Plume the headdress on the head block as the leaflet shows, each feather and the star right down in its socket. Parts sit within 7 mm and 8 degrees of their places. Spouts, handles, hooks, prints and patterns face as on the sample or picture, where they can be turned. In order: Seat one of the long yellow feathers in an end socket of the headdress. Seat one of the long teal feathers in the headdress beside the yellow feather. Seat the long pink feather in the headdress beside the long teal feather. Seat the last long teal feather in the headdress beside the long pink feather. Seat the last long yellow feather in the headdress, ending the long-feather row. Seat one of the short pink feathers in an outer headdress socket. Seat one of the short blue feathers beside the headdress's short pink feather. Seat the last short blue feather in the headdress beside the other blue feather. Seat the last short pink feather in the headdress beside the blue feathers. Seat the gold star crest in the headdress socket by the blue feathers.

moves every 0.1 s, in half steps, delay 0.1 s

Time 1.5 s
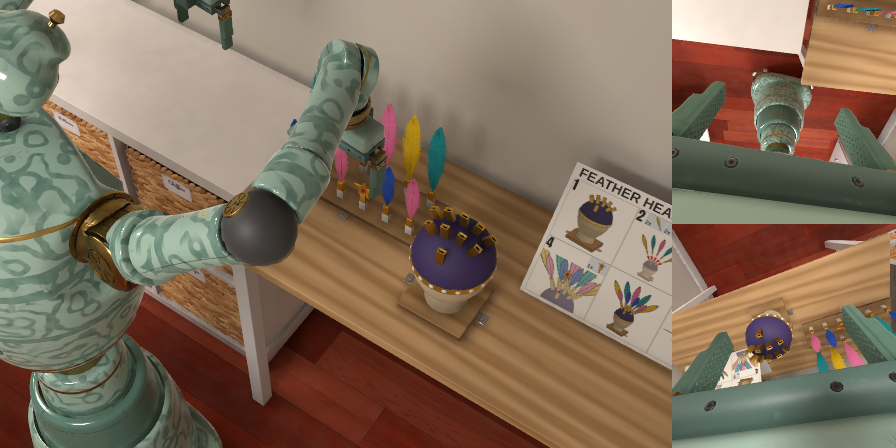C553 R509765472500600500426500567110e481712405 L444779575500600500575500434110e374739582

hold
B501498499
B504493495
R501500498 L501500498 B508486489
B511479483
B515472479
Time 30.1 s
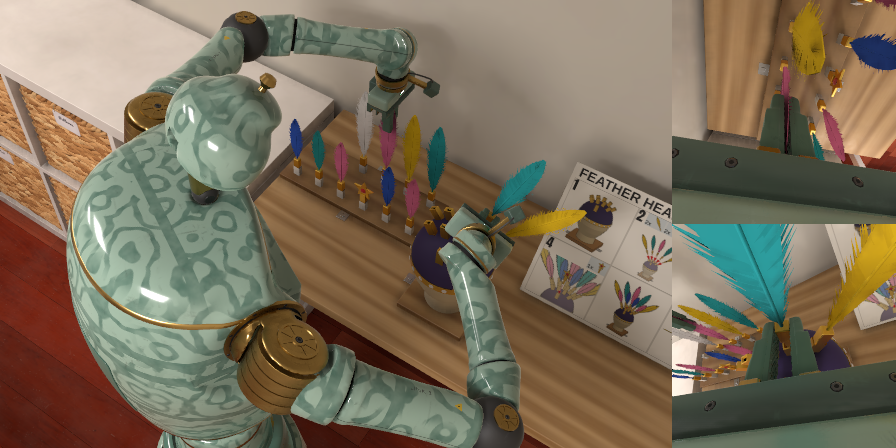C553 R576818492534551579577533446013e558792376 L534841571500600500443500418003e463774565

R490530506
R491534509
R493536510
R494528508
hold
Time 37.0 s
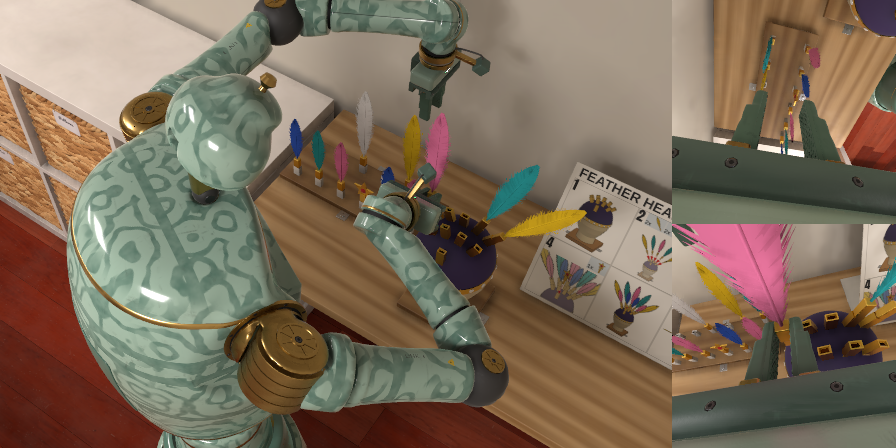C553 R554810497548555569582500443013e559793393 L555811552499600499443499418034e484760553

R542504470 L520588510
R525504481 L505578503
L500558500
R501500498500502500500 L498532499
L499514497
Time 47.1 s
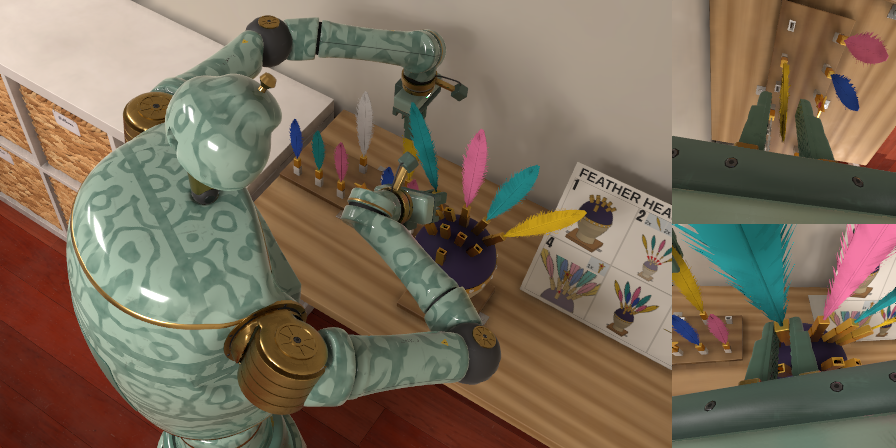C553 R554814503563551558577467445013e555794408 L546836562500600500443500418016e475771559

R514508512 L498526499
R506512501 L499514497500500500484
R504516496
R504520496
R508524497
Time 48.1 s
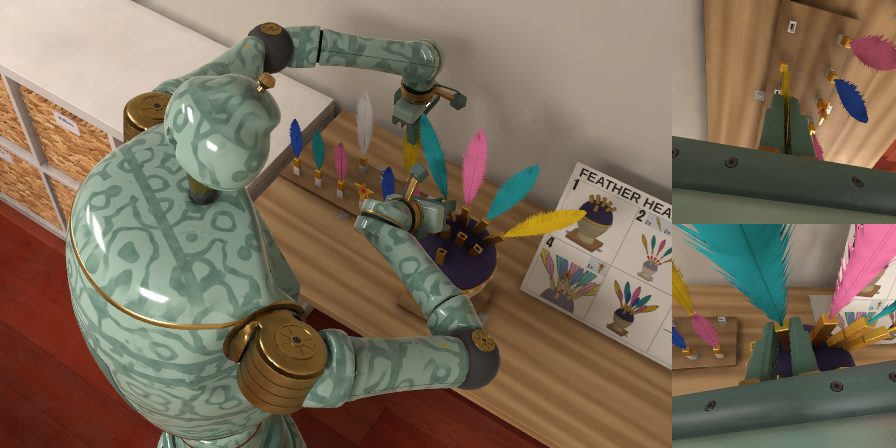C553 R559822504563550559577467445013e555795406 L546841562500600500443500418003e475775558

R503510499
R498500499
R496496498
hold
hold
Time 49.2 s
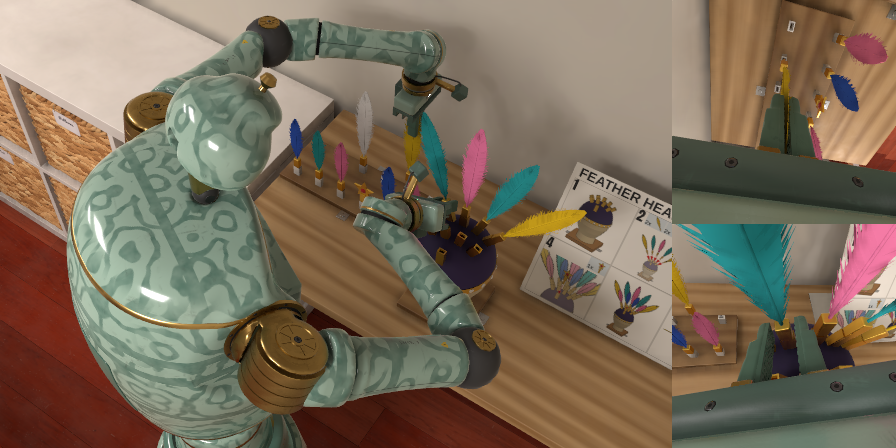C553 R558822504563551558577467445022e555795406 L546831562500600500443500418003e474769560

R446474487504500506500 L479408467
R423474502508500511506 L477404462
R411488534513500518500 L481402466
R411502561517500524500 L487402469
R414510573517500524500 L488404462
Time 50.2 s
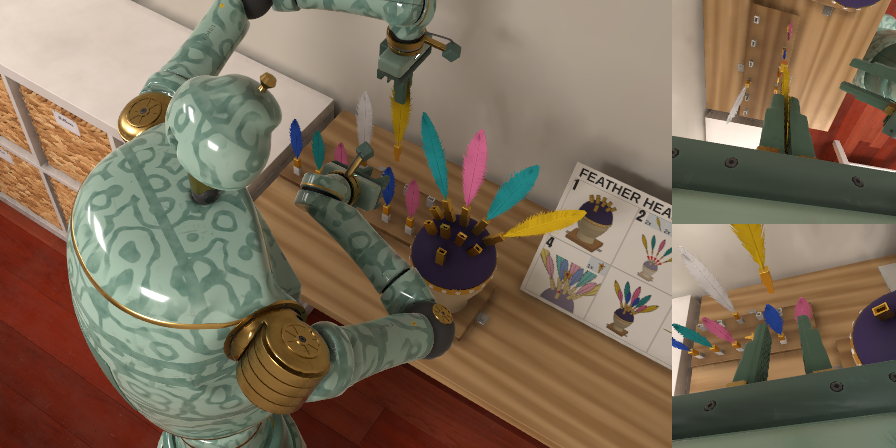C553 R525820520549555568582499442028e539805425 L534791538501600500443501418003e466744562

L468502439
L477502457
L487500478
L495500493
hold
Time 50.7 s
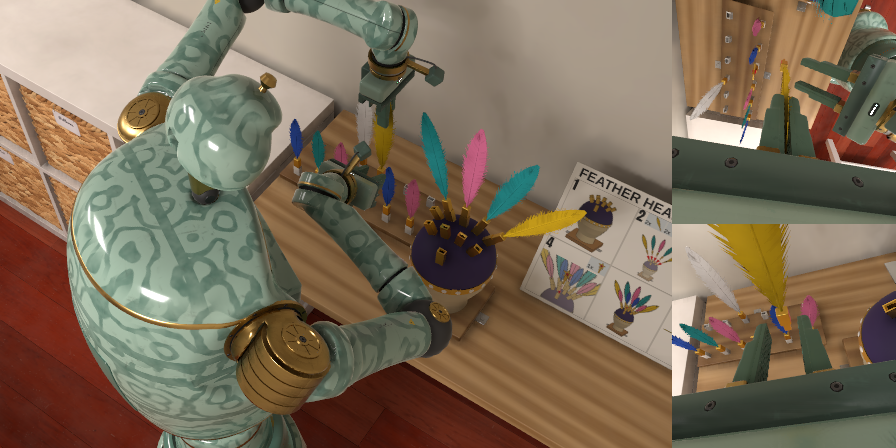C553 R525820520548555568582500442028e540805425 L528791526500600500443500418003e466743562

hold
hold
R506510510
R512522521500500500495
R515526528
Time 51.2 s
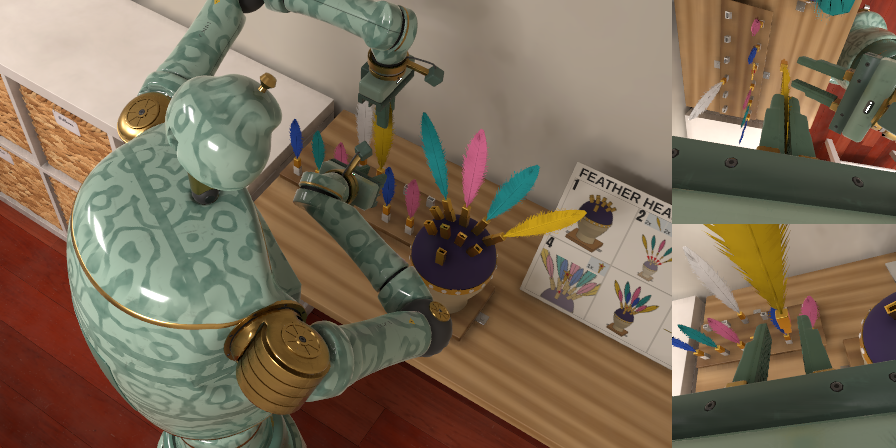C553 R526822522549555568582500442026e539804426 L528791526500600500443500418003e466743562

R514522525
R512514517
R507506508
hold
R500500500
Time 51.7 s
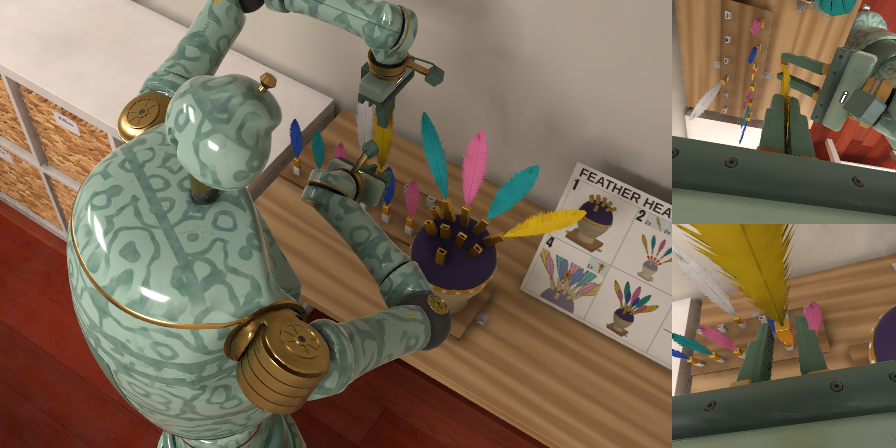C553 R529826527548555568582500442023e539803427 L528791526500600500443500418003e466743562

R500500500500500500477
hold
hold
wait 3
L498500499500500500513
hold
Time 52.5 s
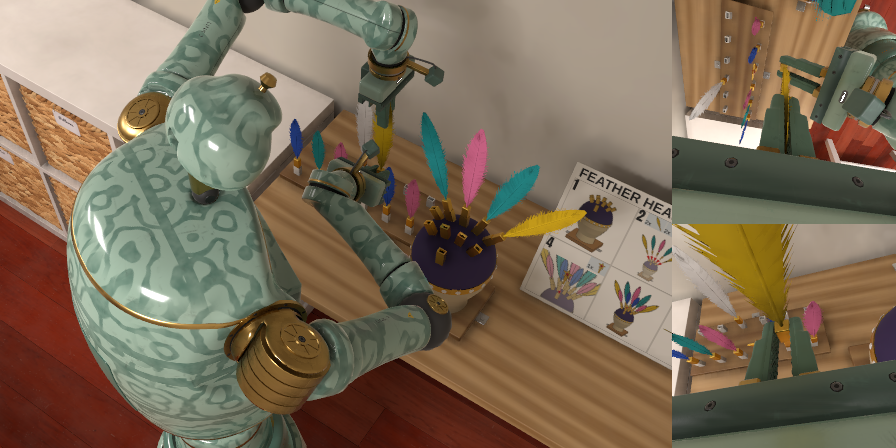C553 R529826527548555568582500442013e539803427 L528791526500600500443500418003e466743562

hold
hold
R504496496 L495498502500500500518
R513492488 L485496508
R527488478499500497500 L470494521
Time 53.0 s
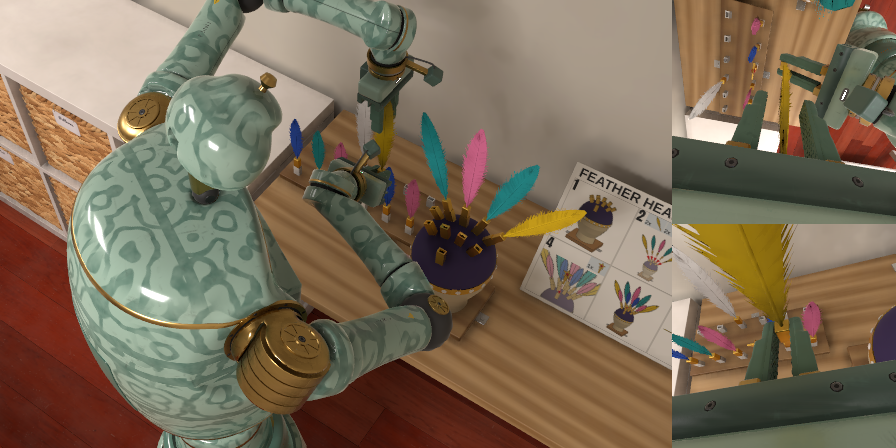C553 R530825526548555568582500442013e540803427 L527791527500600500443500418034e465743562

R537482467496500494500 L453494532
R538480461491500487500 L436496544
R529482461484500479500 L421500554
R518488464479500471500 L414502560
R513492466477500466500 L414502560
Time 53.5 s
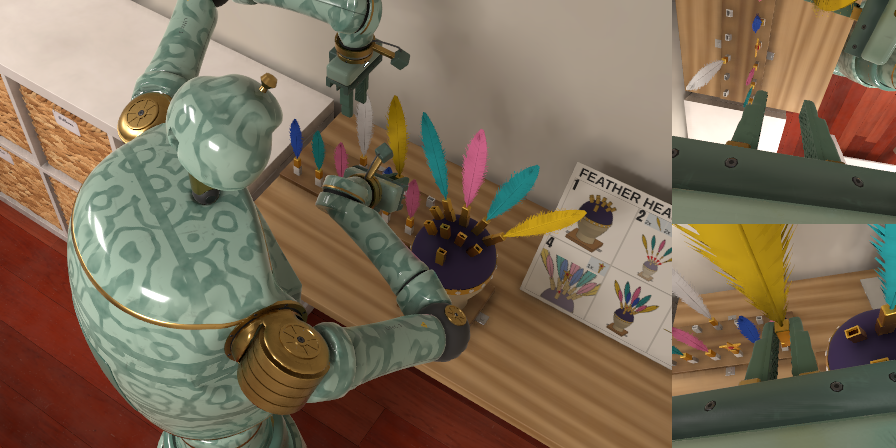C553 R538821516556554563581482444013e546800421 L510791539501600499443500418034e445746569

R510492467477502466500 L425502552
R510492467476502468500 L445502537
R509494469478500469500 L467502521
R509496469479500470500 L487500509
R510498471482500473500
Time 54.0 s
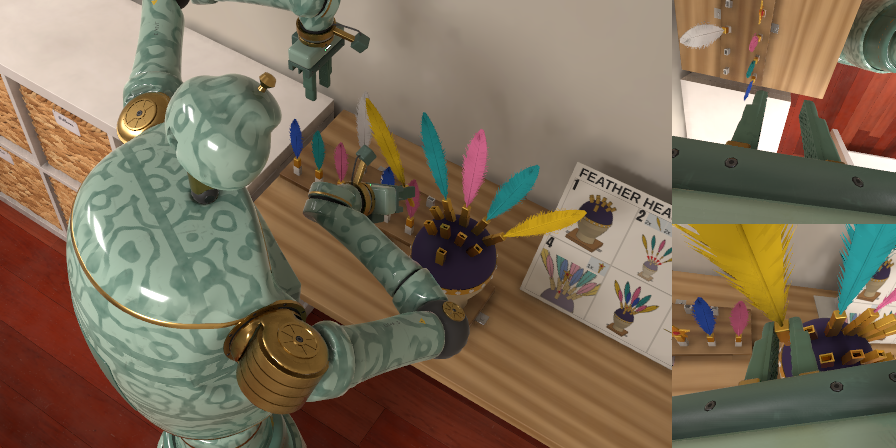C553 R541820508571547553570449451013e545800421 L497791548500600499443500418034e430749571

R506498479486502479500
R504498487490502488500
R500500496496500496500
hold
hold
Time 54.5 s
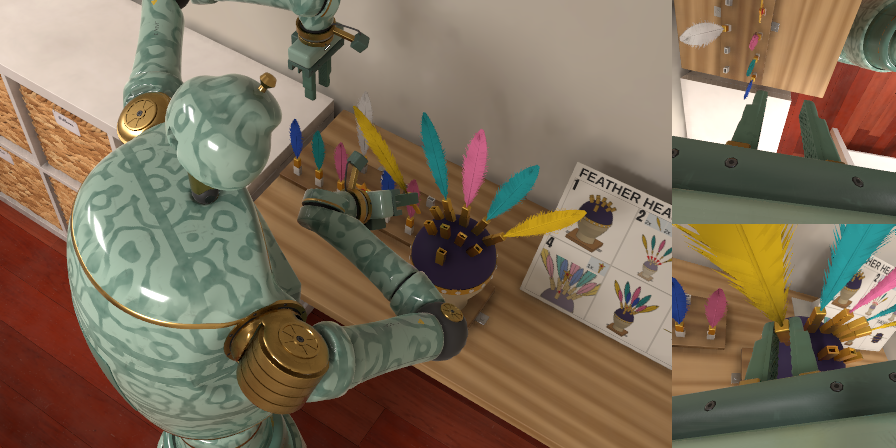C553 R542820505576543549564438455013e545801421 L497791548500600500443500418034e430749571

hold
R509500509
R520502519
R521502524
R520504523503500499500
R517502520
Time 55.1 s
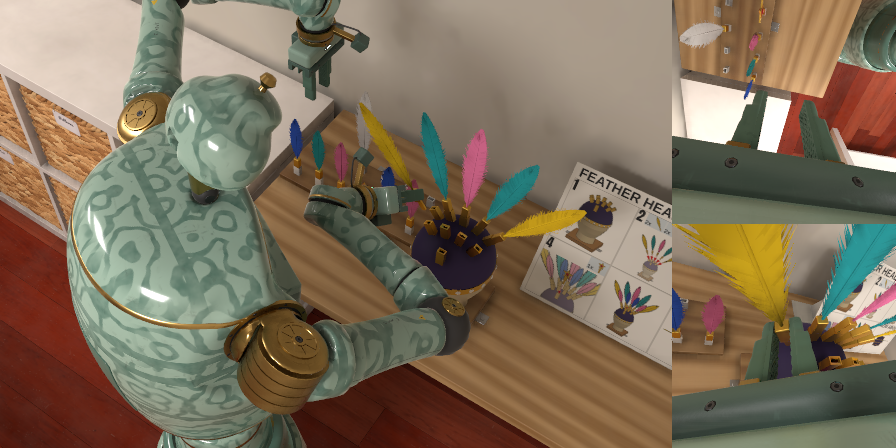C553 R546820509576543549564438454013e546797423 L497791548500600500443500418034e430749571

R513502513
R509506504
R508510497
R511514492
R513516491
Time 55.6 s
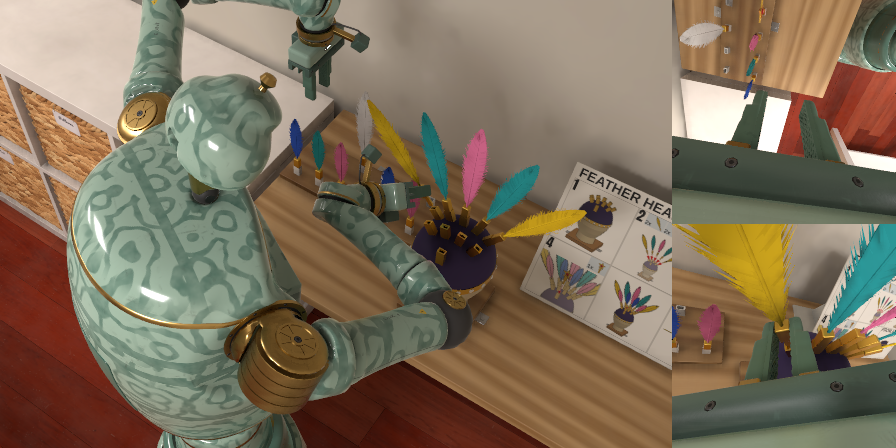C553 R549822511576542549564439454013e547796423 L497791548500600500443500418034e430749571

R513520491
R516524490
R520528488
R521530488
R520524492
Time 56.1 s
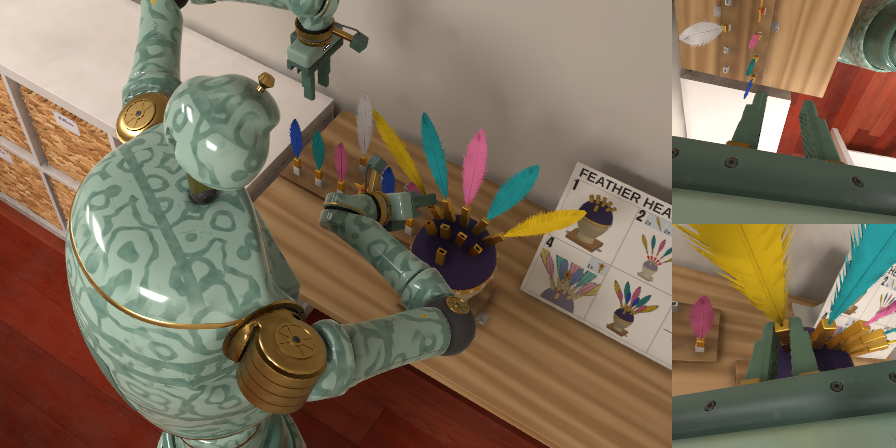C553 R551826509576541550564439454013e548796421 L497791548500600500443500418034e430749571

L500500500
R506508496
R498500499e499496506
R498498499
hold
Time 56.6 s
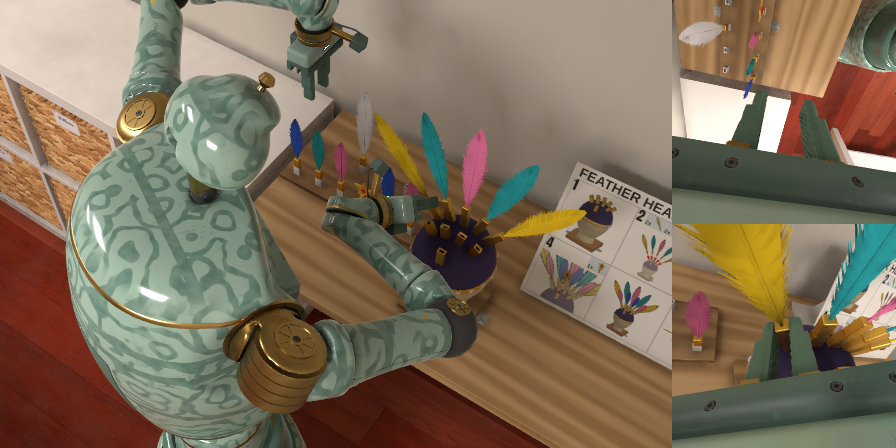C553 R552827509576542550564439454013e548796421 L497792548500600499443500418034e430749571

R499496497
hold
R499496497500500500510
R498498499500500500509
R496498498
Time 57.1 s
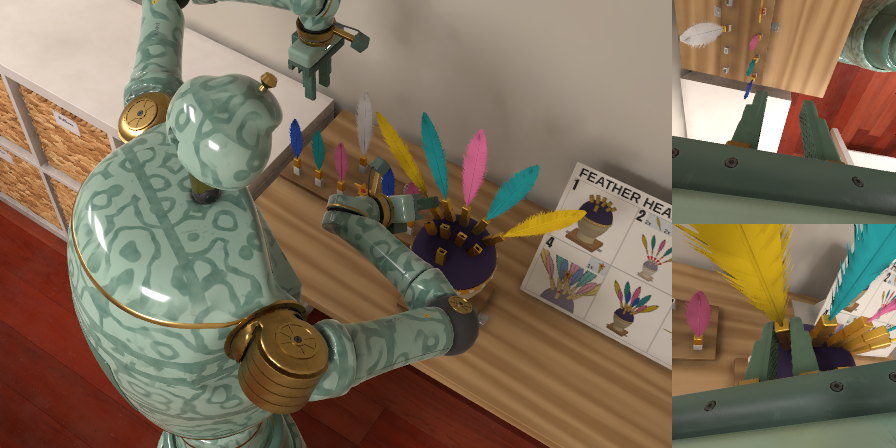C553 R552827509576542550564439454022e549795421 L497791548500600500443500418034e430749571

R498500499
R496498498
R487492491
R471482481
R460474469505500507500
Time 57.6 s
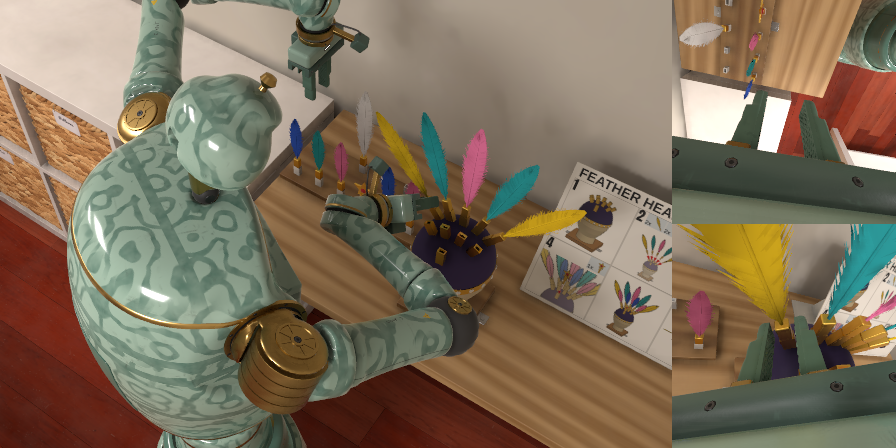C553 R550826508576543550565439454022e548797420 L497791548500600500443500418034e430749571

R454470461512500517500
R468478466515500523500
R486486475518502527500
R495494484515502523500
R497496487510500516500
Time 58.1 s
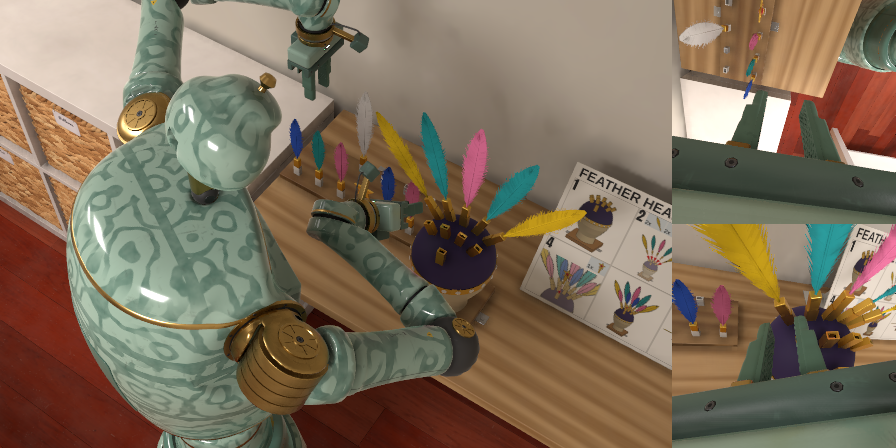C553 R542820500568549555574457448022e549801412 L497791548500600500443500418034e430749571

R499498493505500507500
hold
hold
hold
B497502502
B493505505
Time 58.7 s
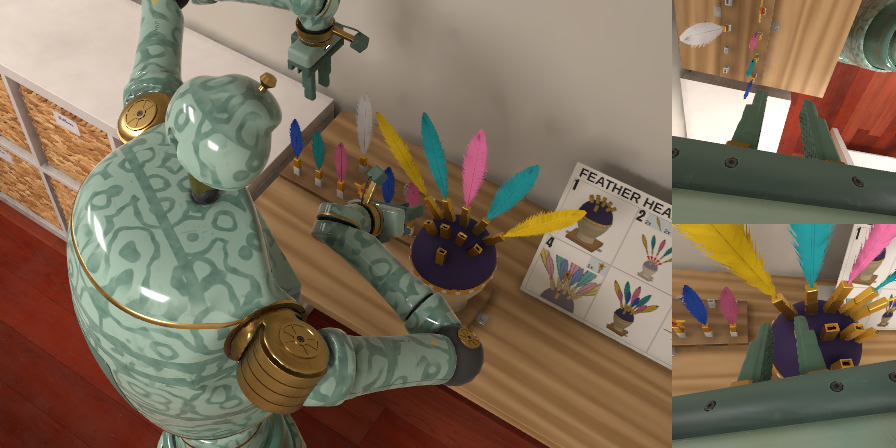C553 R542820499565550557576462446022e550801411 L497791548500600500443500418034e429749571

B488509508
B483513511
B477517515
B473519518
R496498500 B469522520
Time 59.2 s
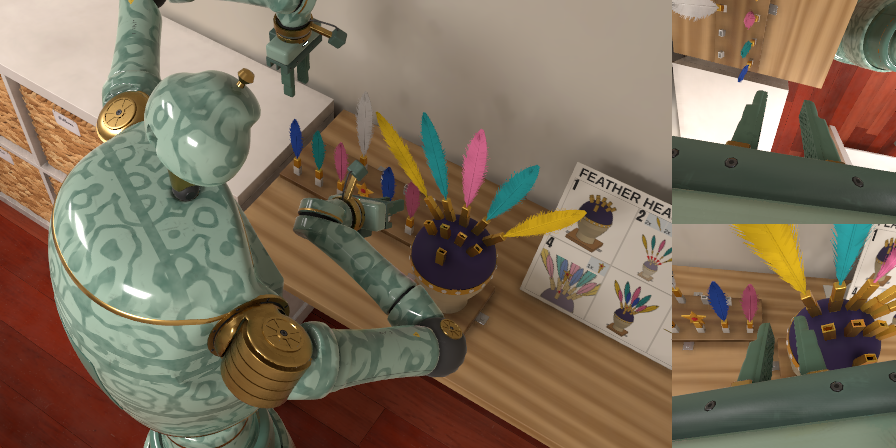C553 R532820503563550559577463449022e542801416 L485792551500600500446500416034e417749572

B466524523
B463526525
B461528526
B459529526
B459529527
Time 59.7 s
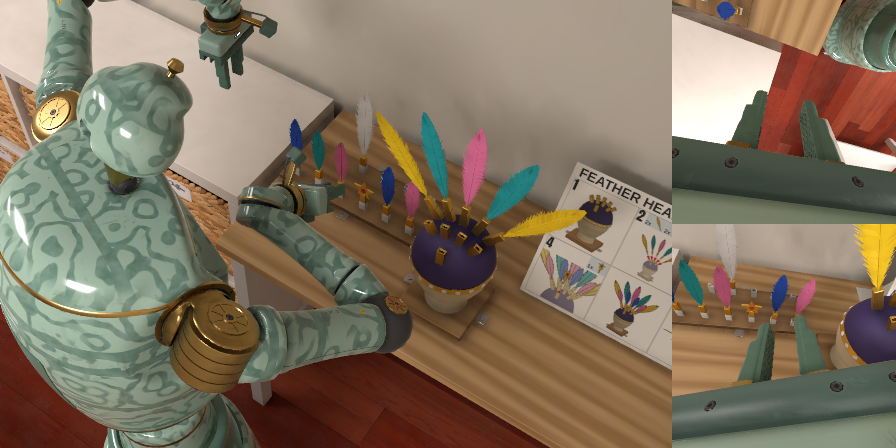C553 R500820514558550564582462456022e516801429 L449791557500600500454500411034e375749571

B459529527
B460529527
B461528526
B463526524
B466524522
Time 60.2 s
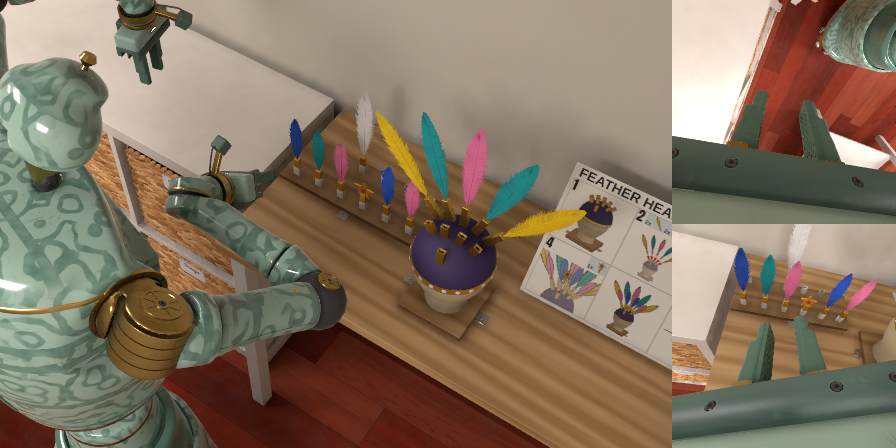C553 R466820522551550570586462464022e491801439 L411792560500600500462500407034e337749567

B470521520
B474519518
B478516515
B483513511
B488509508
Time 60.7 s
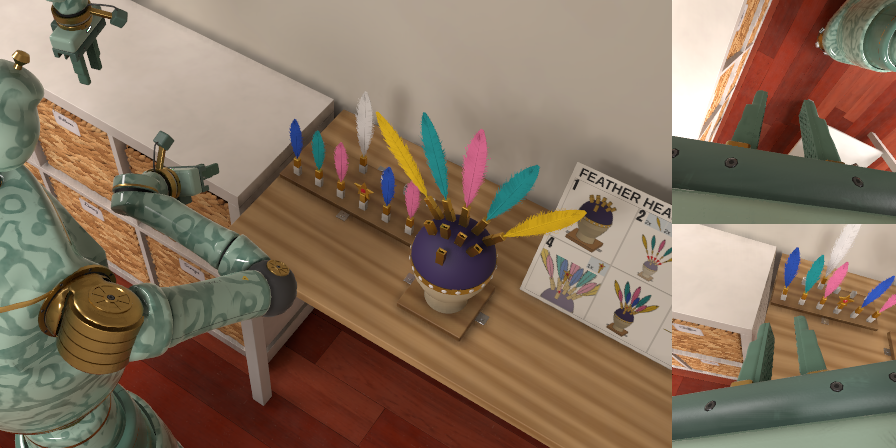C553 R442820525547550573588462470022e474801444 L385791559500600500469500405034e313749562

B493505505
hold
hold
hold
hold
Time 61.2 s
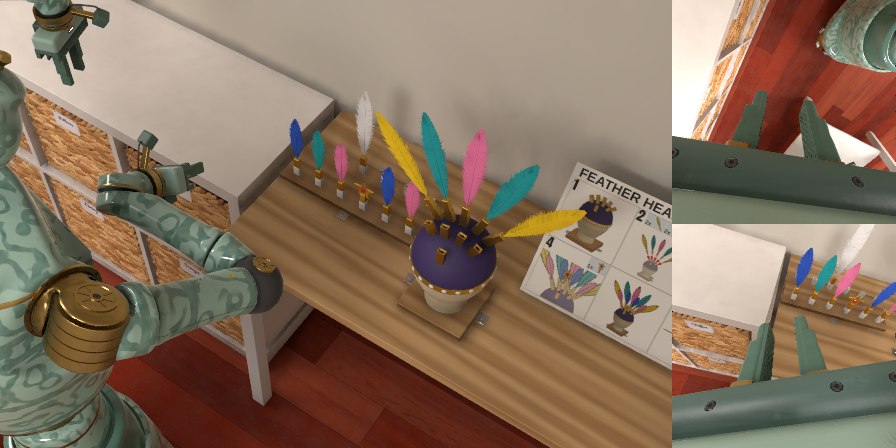C553 R439820526546550573588462471022e472801444 L381791559500600500470500405034e310749561

hold
hold
hold
R514496505501502501500
R530494512501504504500
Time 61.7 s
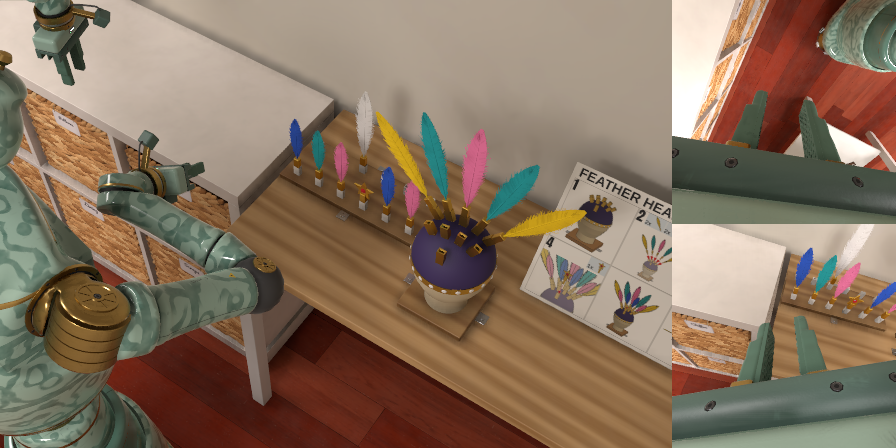C553 R440820526546550573588463471022e473801444 L381791559500600500470500405034e310749561

R550492520503506508500
R566488527504508510500
R583486532506510511500
R590484537509512514500
R597484538509512514500
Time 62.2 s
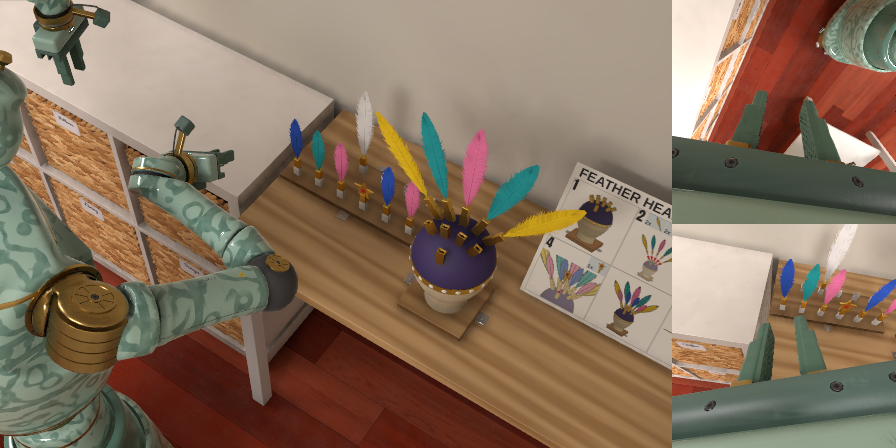C553 R458817534547551572588473462022e480794440 L381791559500600500470500405034e310749562

R598482539507512515500
R600482541507512515500
R598482539507512515500
R598482539509512514500
R597484538509512514500
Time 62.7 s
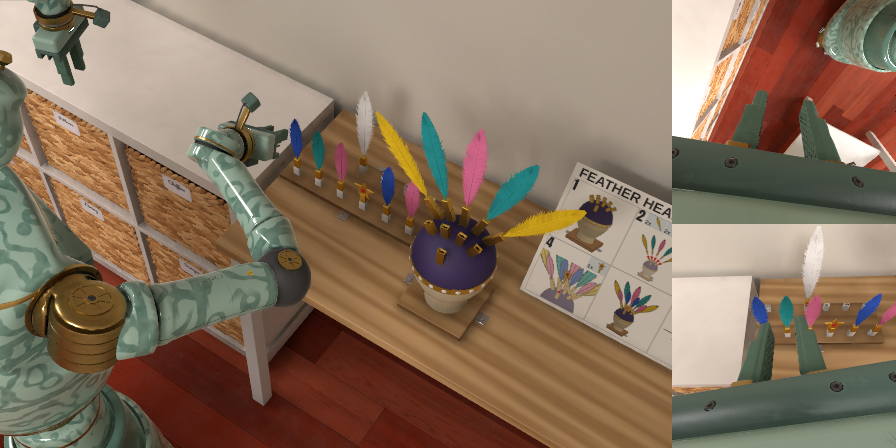C553 R484813545548553570586488451022e484787439 L381791559500600500470500405034e310749561

R594484538507512513500
R587486534506512511500
R568488527506510511500
R550492520504506507500
R526494511503504503500
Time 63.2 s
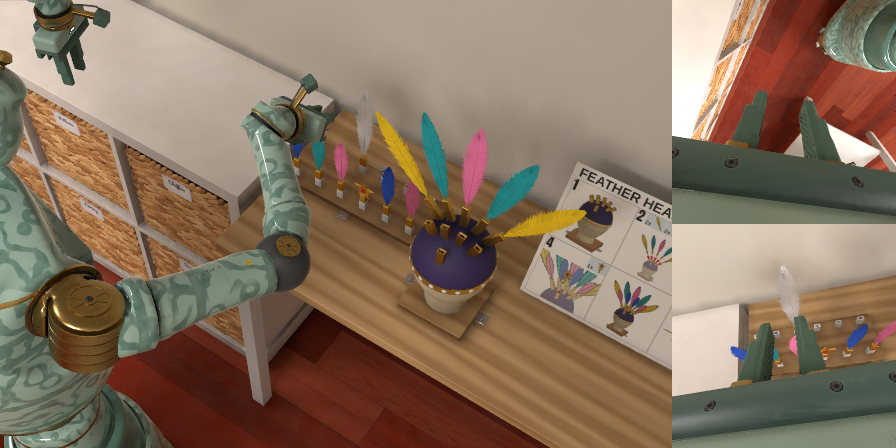C553 R504810553548554569582499443022e483782443 L381791559500600500470500405034e310749562

hold
R499500499500500500500
R499500499
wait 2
R499506499 L500504500
R500516500e503516500 L500514500e503518503
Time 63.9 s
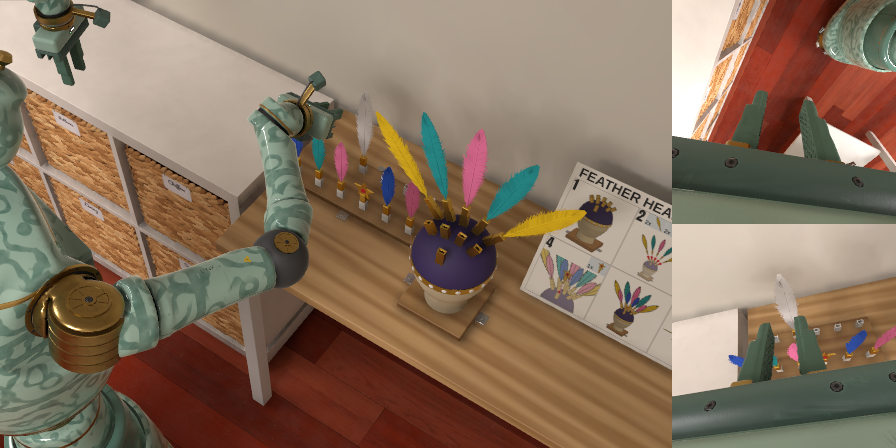C553 R505810553549554568582500442022e483782443 L381792559500600500470500405034e310749562

R500528500e506530503 L500526500e503534506
R500536500499500501500e509542503 L500536500e503544506
R500542500e510548501 L500542500e502548507
R500552500e510556501 L499550499e502552507
R500554500e510558501 L500554500499500501500e503556508
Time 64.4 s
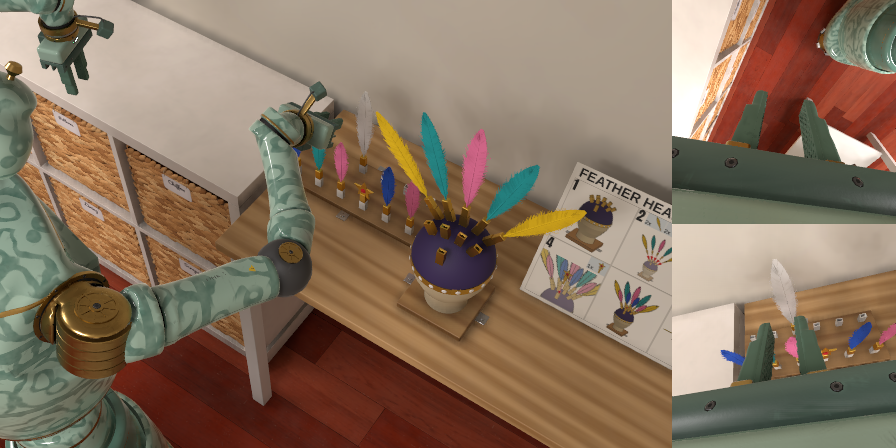C553 R505819553548555568582500442022e485793444 L381801559500600500470500405034e311761563

R500552500e510556501 L500552500e503554508
R500546500e510552501 L500546500e502550507
R500540500e511548503 L499540499e502546507
R499540499e513550501 L499540499e502546507
R500542500e513552501 L500542500e502548507
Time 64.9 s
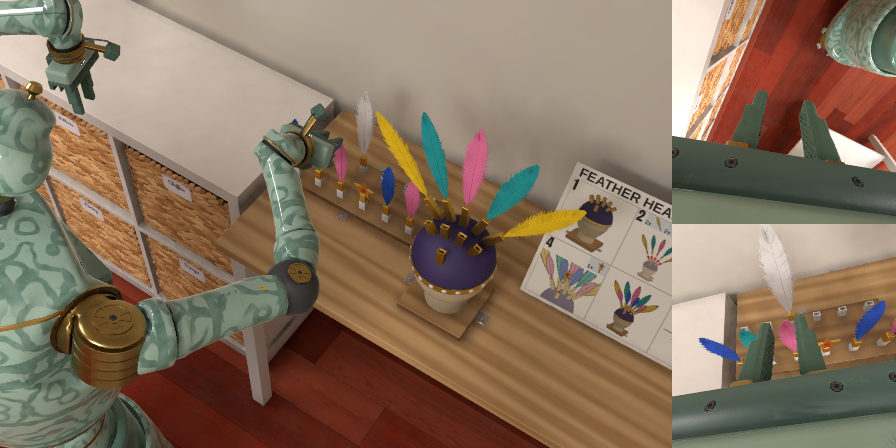C553 R505832554548555568582500442022e488807444 L381813559500600499470499405034e311774565

R501546499e513552501 L500544500e503550508
R500542500e513550501 L501542499e503548508
R499542499e513550504 L500544497e502548507
R499540499e513550504 L499540499e502548507
R500540500e513550504 L500540500e502548507
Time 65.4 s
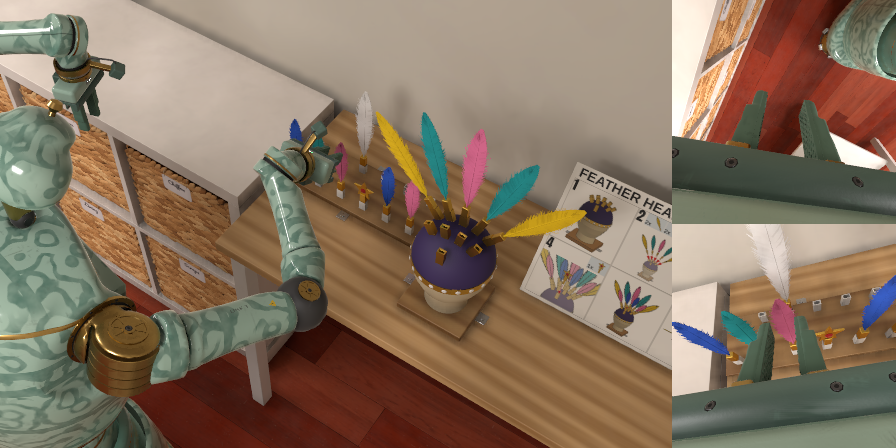C553 R506844553548555568582500442022e491820445 L382825559499600499470499405034e312787567

R500538500e513548504 L500540500e503546508
R500540500e513548504 L500540500e502546507
R501540499e513548504 L499540499e502546507
R499538499e513550504 L499540499e502546507
R499538499e513550504 L499540499e502546507
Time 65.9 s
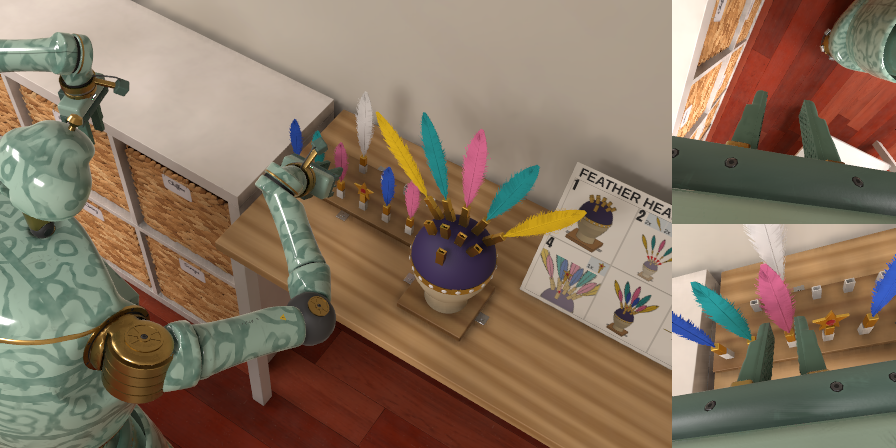C553 R506855553548555568582500442022e494833446 L382836559500600499470499405034e312799569

R499536499e514548505 L499538499e503546508
R500540500e514550505 L499540499e503548508
R500540500e514552505 L499540499e503548508
R499534499e514552505 L499538499e503548508
R499526499e516546507 L499530499e503546508
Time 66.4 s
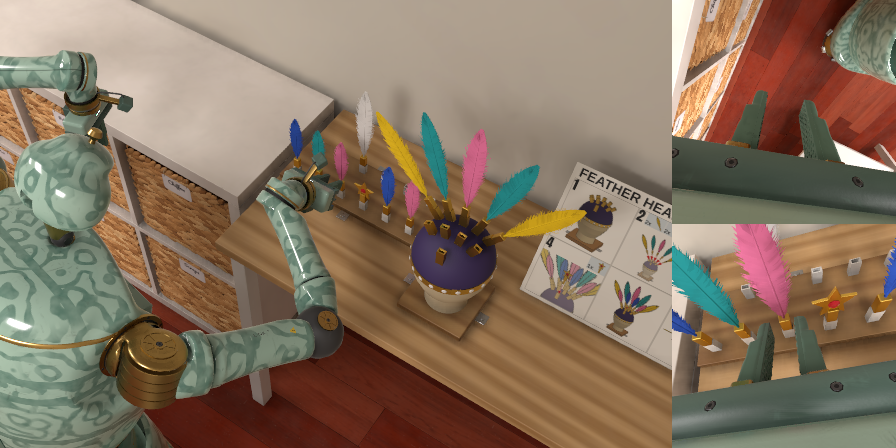C553 R506865553548555568582500442022e498847447 L381847559500600499470499405034e313812571

R499516499e513536507 L499520499501500499500e504536507
R499506499 Le501522504
R499498499501500499500 L497500497
hold
R499502499
